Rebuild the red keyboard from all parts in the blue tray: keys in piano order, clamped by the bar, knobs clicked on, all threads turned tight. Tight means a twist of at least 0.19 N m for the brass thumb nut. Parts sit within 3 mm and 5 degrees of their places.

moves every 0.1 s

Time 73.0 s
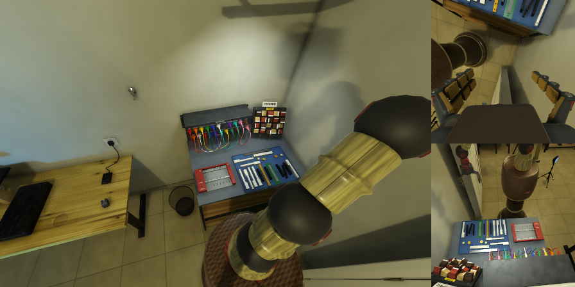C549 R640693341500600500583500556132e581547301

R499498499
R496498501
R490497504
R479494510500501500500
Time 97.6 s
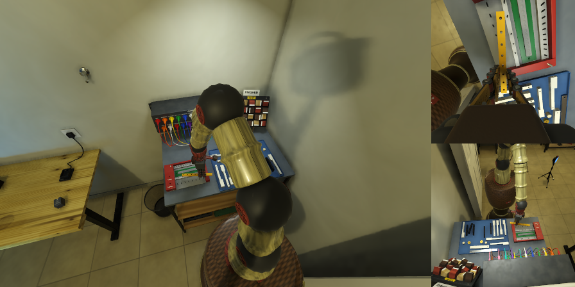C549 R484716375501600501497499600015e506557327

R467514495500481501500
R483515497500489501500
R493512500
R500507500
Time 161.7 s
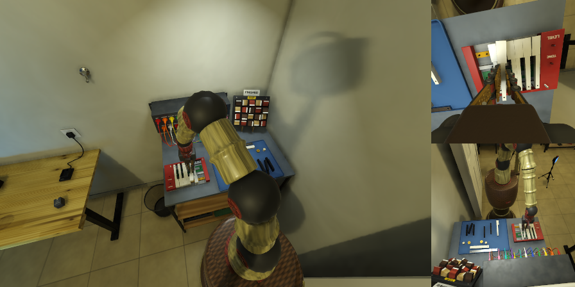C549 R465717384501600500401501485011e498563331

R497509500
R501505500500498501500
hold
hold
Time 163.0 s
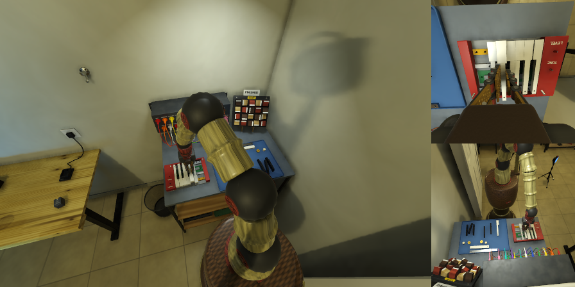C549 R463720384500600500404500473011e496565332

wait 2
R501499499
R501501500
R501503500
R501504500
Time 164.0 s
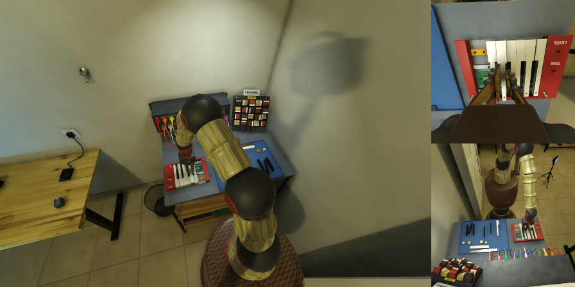C549 R463724384500600500404500473011e496567334

R501503499
R501503499
R501502500
hold
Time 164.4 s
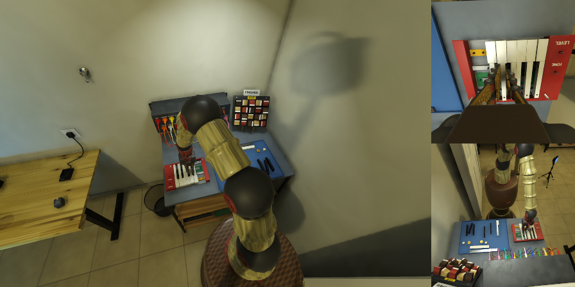C549 R463725384500600500404500473011e495568334

hold
hold
R502499499501500500510
R502499499501500500504
R501499499500500500500
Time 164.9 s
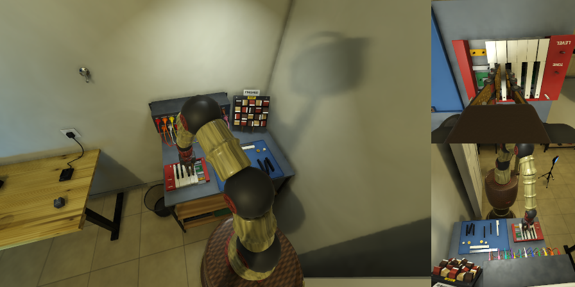C549 R463725384500600501404500473011e495568334

hold
hold
hold
hold
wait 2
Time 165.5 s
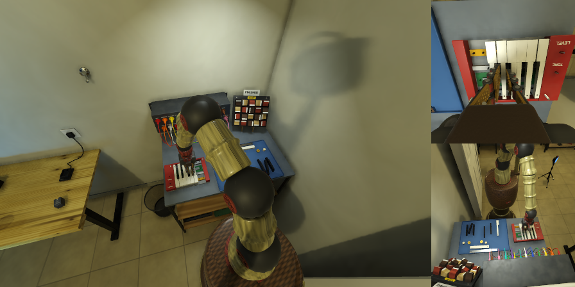C549 R463725384500600500404500473015e495568334

R501493500
R503487500500502500506
R509480500500512500500
R517479499500525500500
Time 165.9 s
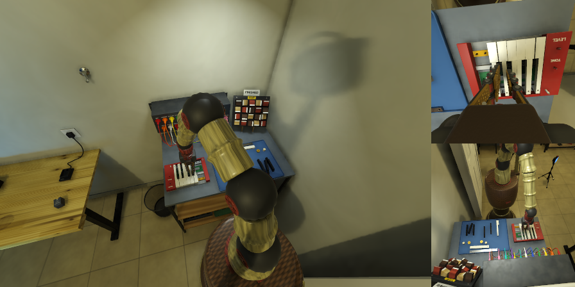C549 R465722384500600500402500479015e497566333

R525481500500535500500
R529486500500541500500
R532490500499543500500
R532492500500544500500
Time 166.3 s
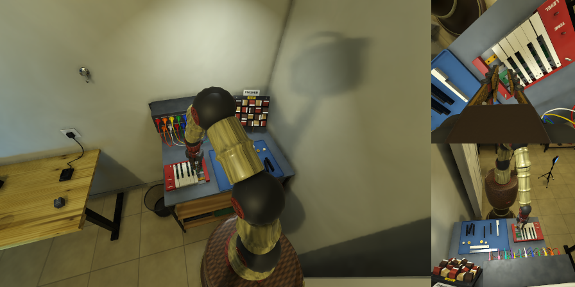C549 R476715385499600500408499539021e504560331

R533494499500544499500
R533495499500543499500
R533496499499543500500
R533497500500544500500
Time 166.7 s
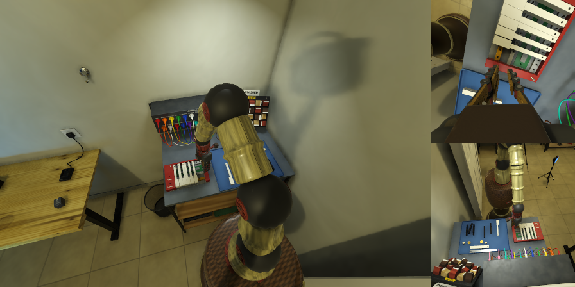C549 R489714385499600500446500584021e511558330

R533497500500544499500
R532498499500543499500
R532497500500543500500
R532499499500544500500
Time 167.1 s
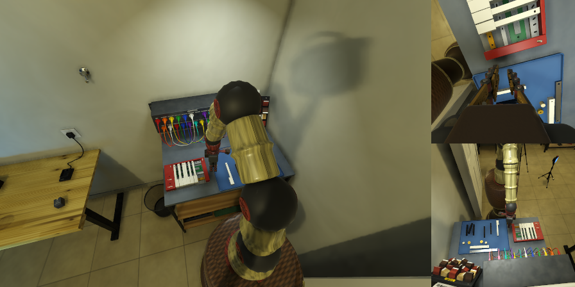C549 R502714385499600500504500600021e517556330

R533499499500544499500
R533501499500543499500
R532501500500543500500
R532503499500544500500
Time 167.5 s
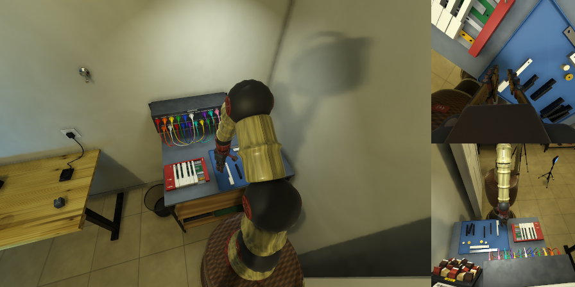C549 R514715385499600500560500580021e524556330

R531504499500544499500
R530507499500542499500
R525510499500537500500
R519512500500530500500
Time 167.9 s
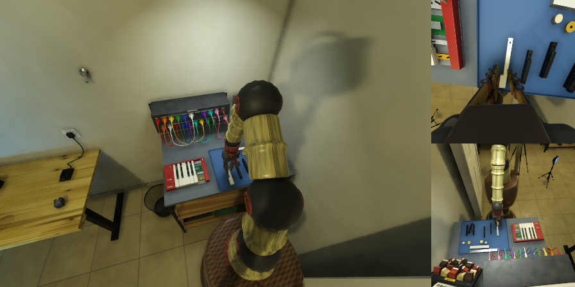C549 R525719385499600500593501537021e530557333

R511512499500518499500
R505510498500508499500
R501505498
R500501499
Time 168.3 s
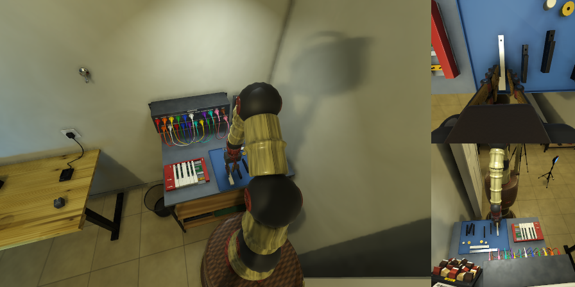C549 R528722385500600500597500525021e531560335

hold
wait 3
R499498498
R498498498
hold
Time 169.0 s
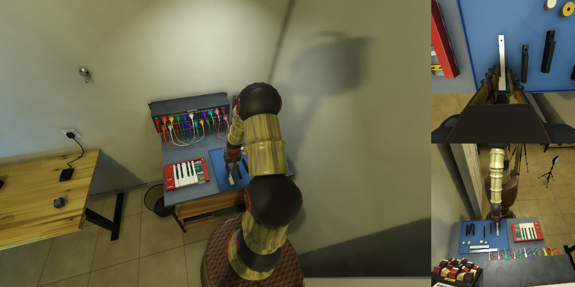C549 R527722385500600500597500526021e531560336

hold
hold
R500503499
R500509499
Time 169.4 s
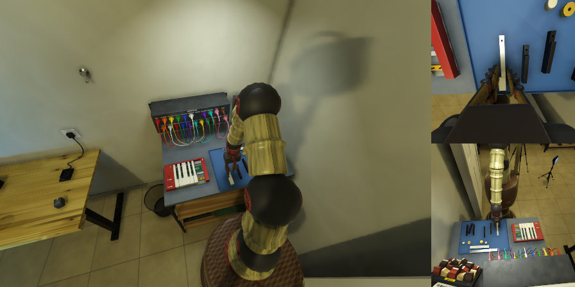C549 R527724385500600500597500526021e531561336

R500515498
R500516499
R500512499
R500507498500500500488
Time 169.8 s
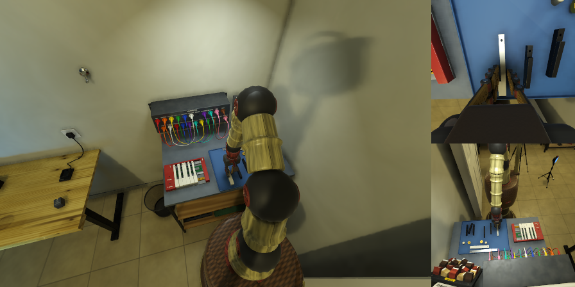C549 R527730385500600500597500526021e530565340

R500503498
R500501499
hold
hold
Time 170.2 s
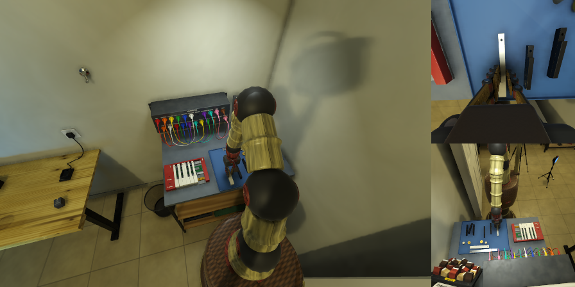C549 R527731385500600500597500526013e530566341

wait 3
R500498499500500500496
hold
hold
R500492498
R498485498
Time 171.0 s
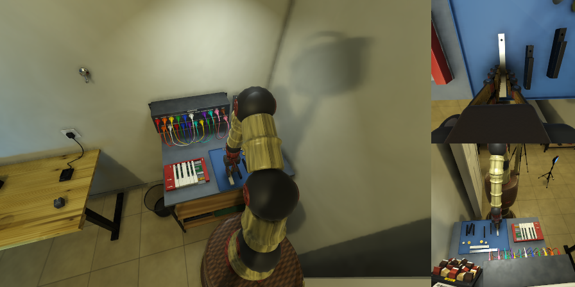C549 R527730384500600500597500526012e530566340

R489475499
R477470499
R459469502
R444474503
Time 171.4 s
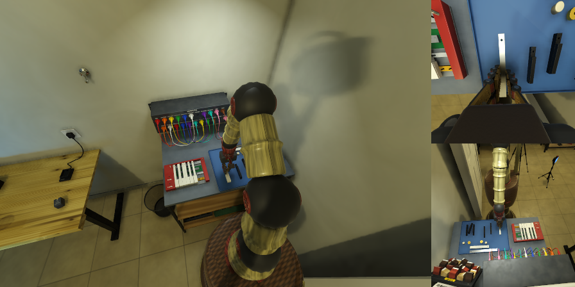C549 R519720385500600500597500526012e526559334

R434481503500499500500
R431486504
R432491503
R436497502
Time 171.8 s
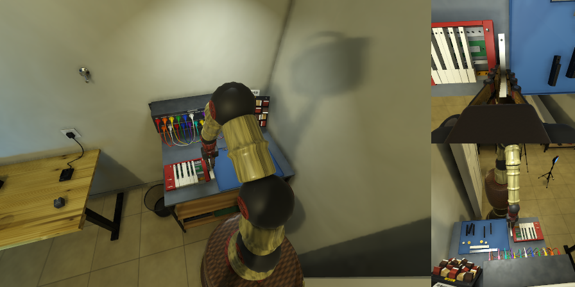C549 R496714387502600500596498527012e513558331

R448506502
R461513502
R479515501
R492513500
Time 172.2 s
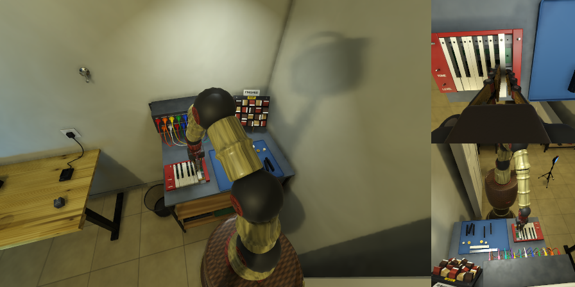C549 R476718388501600500596499526012e504563333

R500507499
hold
hold
hold
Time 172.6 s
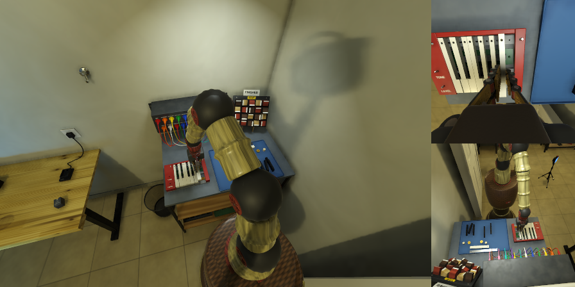C549 R476720387500600500596500527012e503564334

hold
R502499500
R502499500
R502499500
hold
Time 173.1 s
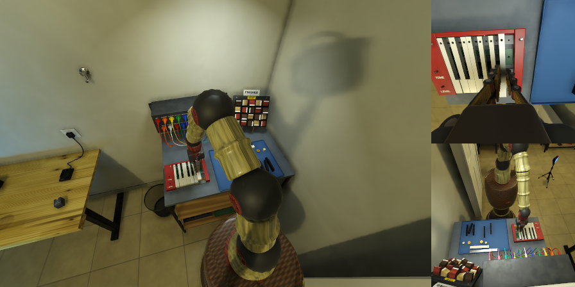C549 R476720388500600500596500527012e503564334

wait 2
R501499499
R501501499
R501503499
R501504500500499500500
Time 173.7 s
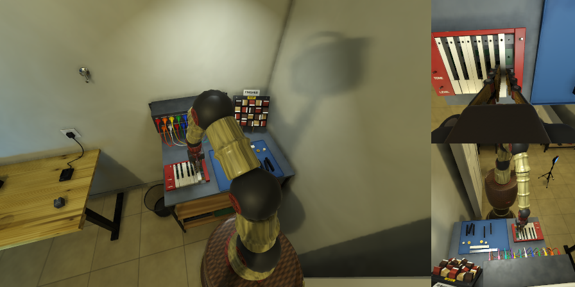C549 R476722388500600500596500527012e503565335

R501503500
R501503500
R501503499
R501503499
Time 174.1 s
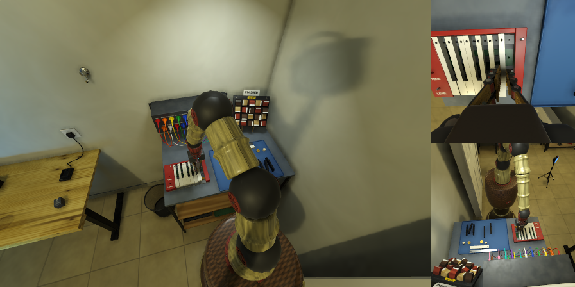C549 R476724388501600500596499527012e502566336

R500503499
R500503500
R501503500
hold
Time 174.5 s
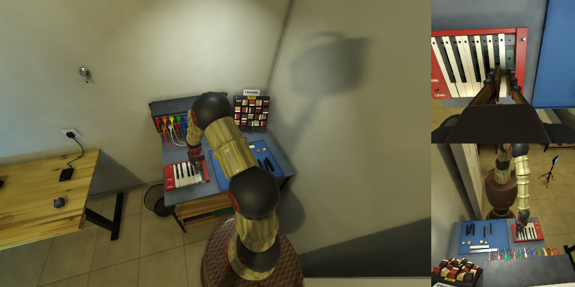C549 R476725388500600500596500527012e502567337

hold
hold
R501498499
hold
R501498499
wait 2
R501498499500500500510
R501498499500500500504
hold
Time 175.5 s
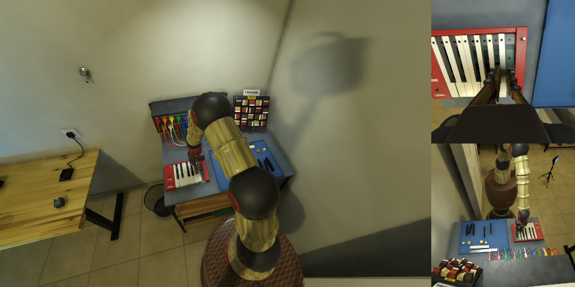C549 R476725387500600500596499527012e502567336

hold
hold
hold
hold
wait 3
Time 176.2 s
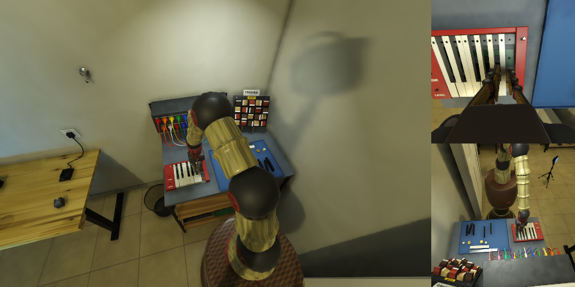C549 R476725387500600500596499527016e502567336

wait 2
R501493499
R504486501500499501515
R512479507500494501500
R524477514500488500500
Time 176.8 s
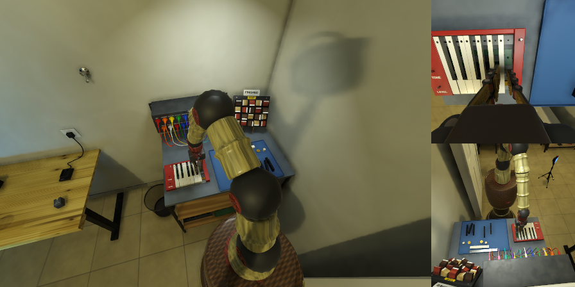C549 R478721388500600500595500530017e504565335

R538479524500479500500
R550484531500473500500
R557490536500469500500
R559493538500468499500
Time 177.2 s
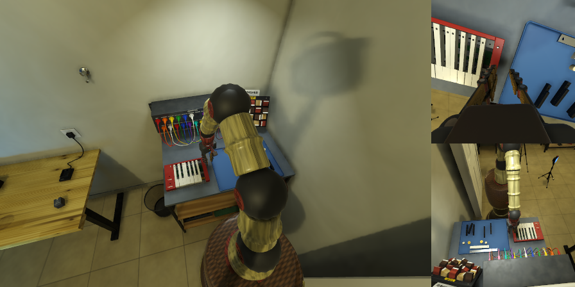C549 R495715400499600500580501560031e515562338

R560496538500467499500
R560497538501467499500
R560498537501467500500
R559498537501468499500
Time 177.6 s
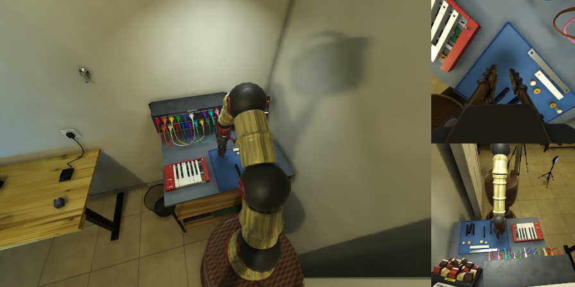C549 R519714415499600500546501589031e527566345

R559499537501468499500
R558501537501467499500
R555504535501469499500
R550507532501471499500
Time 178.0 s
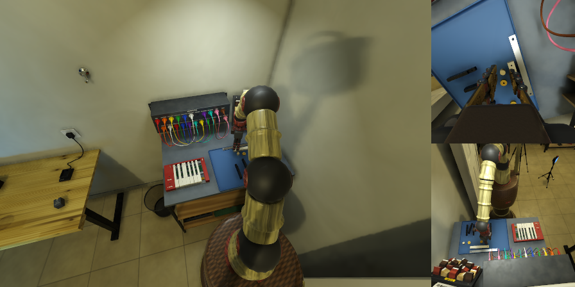C549 R539714428499600499508501600031e539573353

R540511525501477499500
R530515519501483499500
R517515510501490499500
R507512504
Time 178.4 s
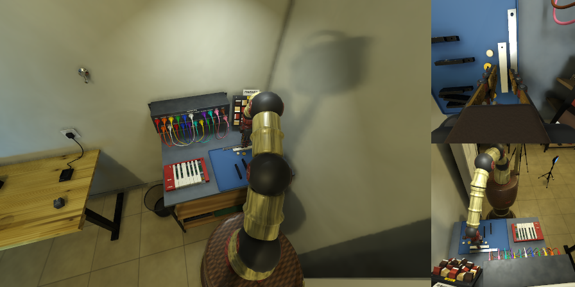C549 R554720438500600499479501598031e545582359

R501505500
hold
hold
hold
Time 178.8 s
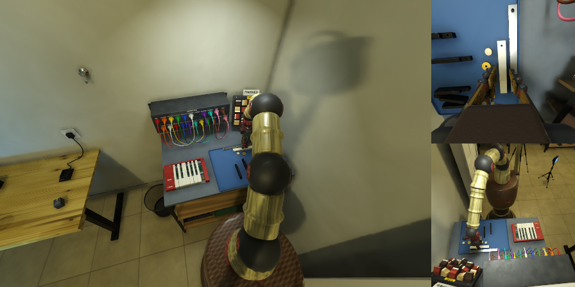C549 R555722439500600500477500597031e546583360

R499499499
R498499499
R497499499
hold
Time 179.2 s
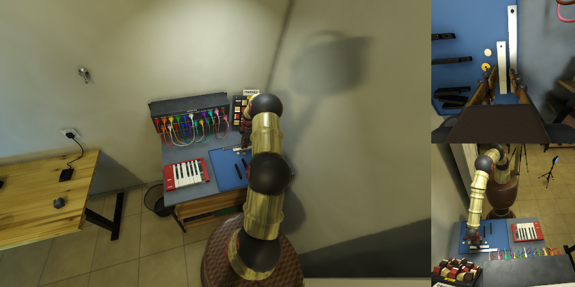C549 R554723439500600500477500597031e545583360

R499498498
hold
hold
R501503498
R502508498
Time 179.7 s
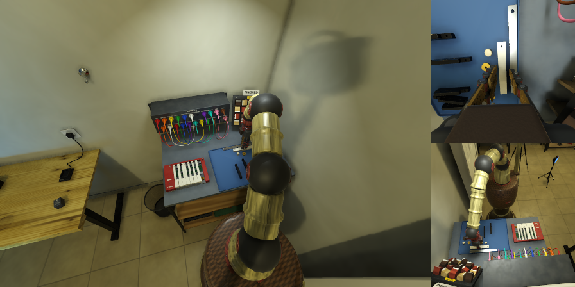C549 R554723439500600500477500597031e545584360

R502514497
R501515499
R500512498
R500506498501500500486
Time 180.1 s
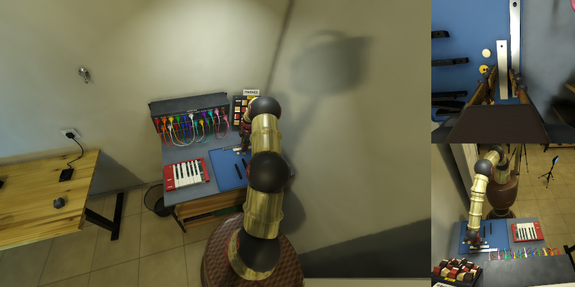C550 R555730438500600500477500597031e546588362

R500502498
hold
hold
hold
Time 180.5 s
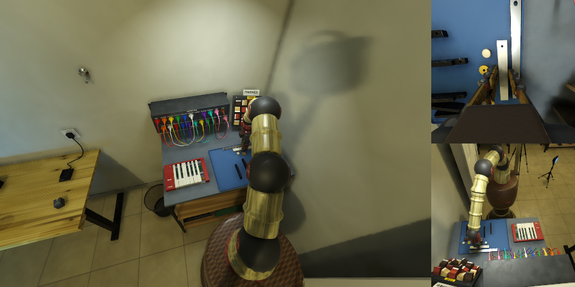C549 R555731438500600500477500597024e546588362

hold
hold
hold
R499498499500500500494
hold
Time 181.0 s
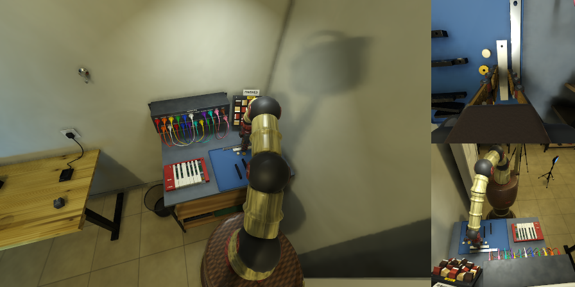C549 R555731438500600500477500597022e546588362

hold
hold
hold
R501497498
hold
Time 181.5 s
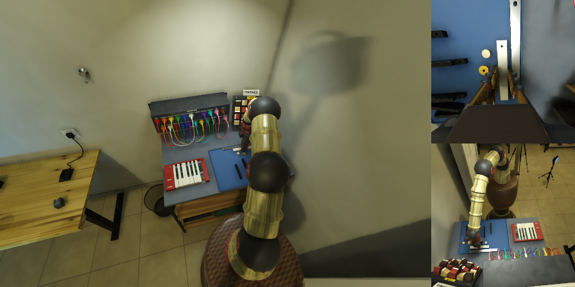C549 R555731438500600500477500597022e546588362

hold
hold
hold
R500492499
R498485498500501500500
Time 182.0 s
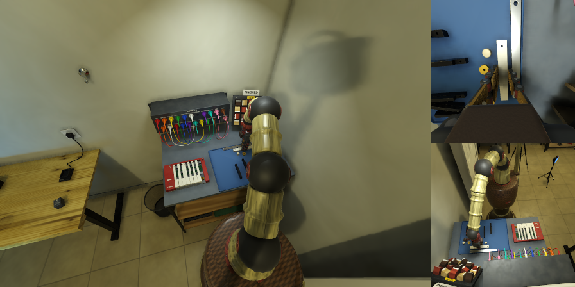C549 R555730438500600500477500597022e546587362

R492477494500505500500
R482474487500510500500
R467473479500519500500
R454477471499526500500
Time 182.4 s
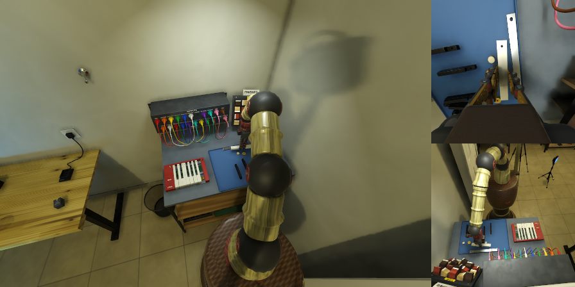C550 R548721434500600501491499600022e542579357

R446483466499531500500
R443487464499533500500
R442489463499534501500
R441491463499534501500
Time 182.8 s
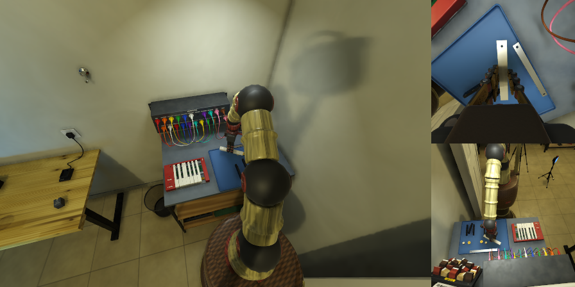C549 R527715421501600500535499594022e531569348

R441492463500534501500
R441493463500534501500
R441494462499534501500
R441495463499533501500
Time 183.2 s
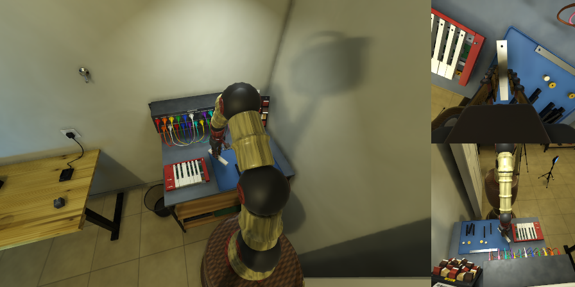C549 R507713409501600501569499572022e519563340

R444500465499531501500
R449504468500529501500
R460510474499523501500
R471513481499517501500
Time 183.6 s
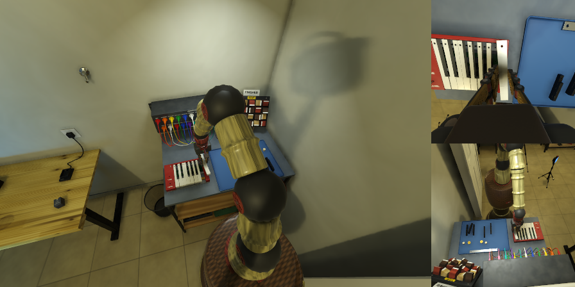C549 R484715395501600501594499535022e509562335

R484515489499509501500
R494512496500504501500
R500507498
hold
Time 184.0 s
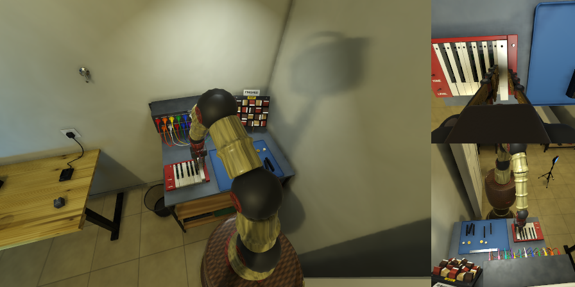C549 R480720391500600500596500526022e505565336

hold
hold
hold
hold
hold
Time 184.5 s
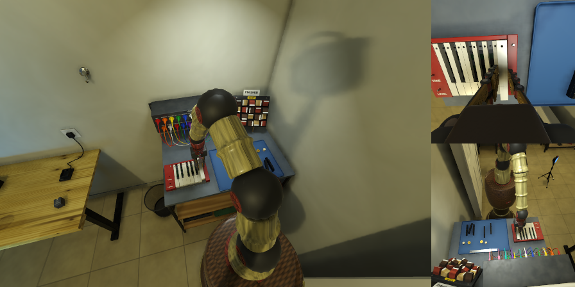C549 R479720392500600500596500526022e505565336

R501499501
hold
hold
R501498499
hold
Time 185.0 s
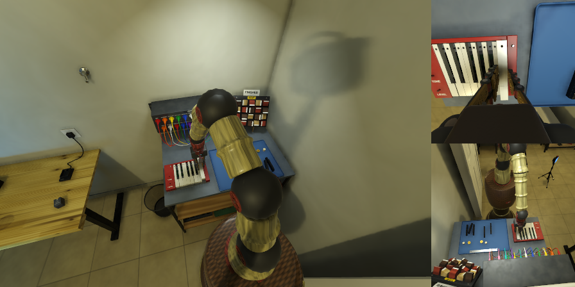C549 R480720392500600500596500527022e505565336

R501498499
R501500500
R501502500
R501504499
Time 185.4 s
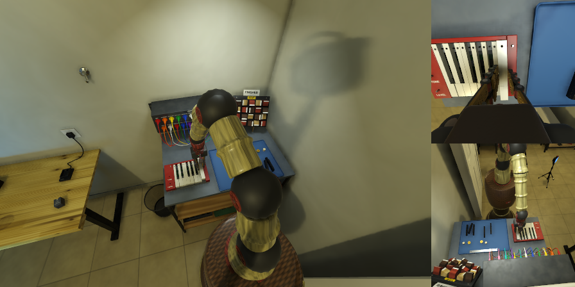C549 R480721392500600500596500527022e505565337

R501504499
R501504499
R501504499
R501505499
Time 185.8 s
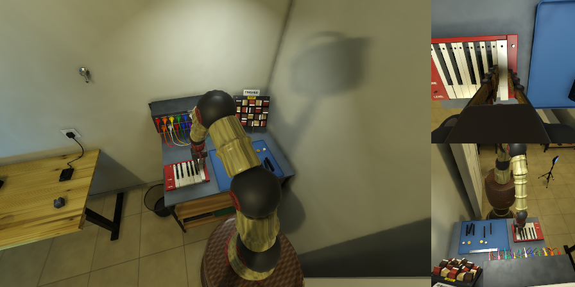C549 R480723392500600500596500527022e505567338

R501505499
R501503499
R501501499501500500500
hold
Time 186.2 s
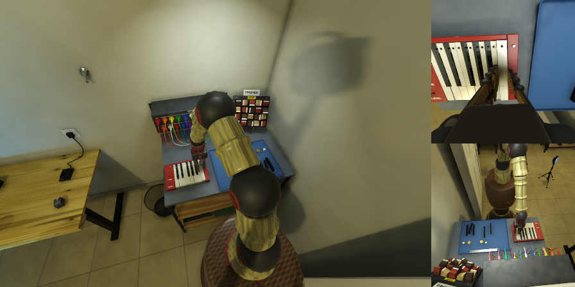C549 R480725392500600501596500527022e504568338

hold
hold
R501498500500500500510
R501498500500500500504
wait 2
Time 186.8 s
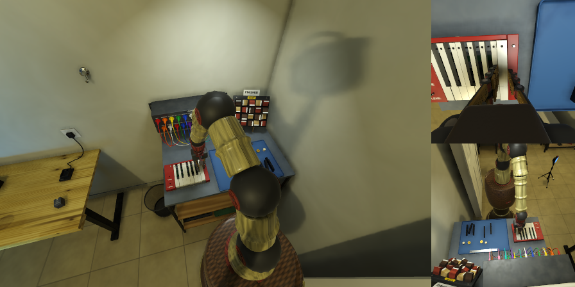C549 R480725392500600501596500527022e505568338

hold
R500499499
hold
hold
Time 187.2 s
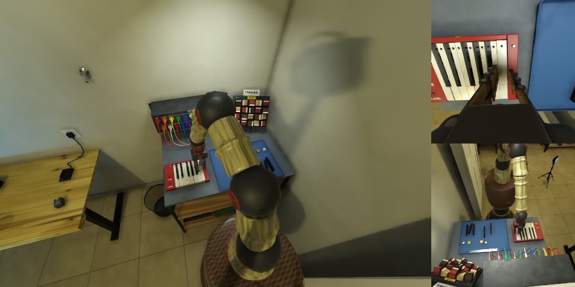C549 R480725392500600501596500527026e504568338

hold
R501492499
R503486499500500500494
R512479499
